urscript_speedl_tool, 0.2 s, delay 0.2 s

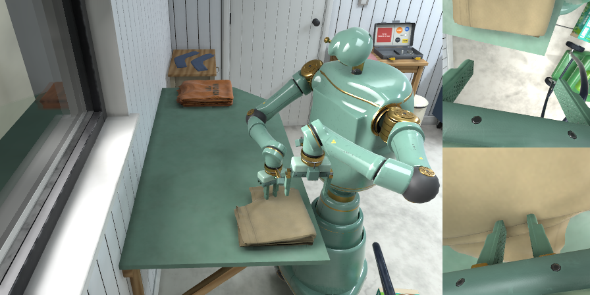R 201 980 1137, 0 100 -1, -90 0 -44, 30. L 269 757 895, -1 100 0, 100 1 3, 110. Base. Camera 1039, 0 55 83, 100 0 0

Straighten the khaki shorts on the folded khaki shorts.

speedl(in_tool([-0.053, -0.030, -0.118, -0.02, 0.01, 0.22]), a=5) # right
rq_move(168) # right
speedl(in_tool([0.000, 0.000, 0.000, 0.00, 0.00, 0.00]), a=5) # left
rq_move(0) # left
set_base([0.000, 0.000, 0.00])
